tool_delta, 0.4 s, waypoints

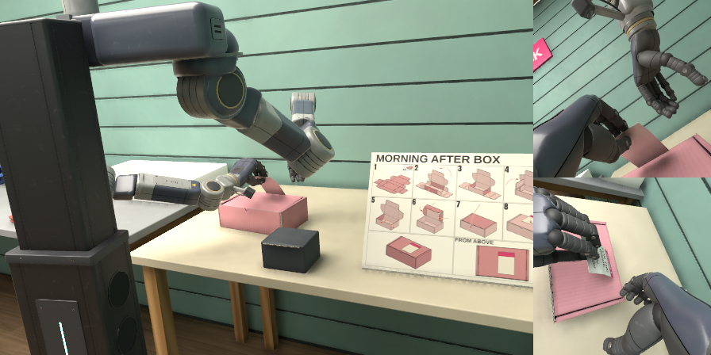R 66 369 1383, 5 97 -25, -19 26 95, 70, tips 15 4 125, 21 89 125, 4 89 125, -13 90 122, -27 90 109. L -43 370 1419, 47 52 71, -29 85 -43, 0, tips 15 -41 123, 21 -53 124, 4 -53 124, -12 -51 121, -28 -52 109. Base. Camera 532, -2 25 97, 100 8 0

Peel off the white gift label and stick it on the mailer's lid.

R522521509500500500501t500499500i500500500m500499500r500501500l500502500 L501530503498500500500t500497499i500503499m500502499r500500500l500500500 B500500500
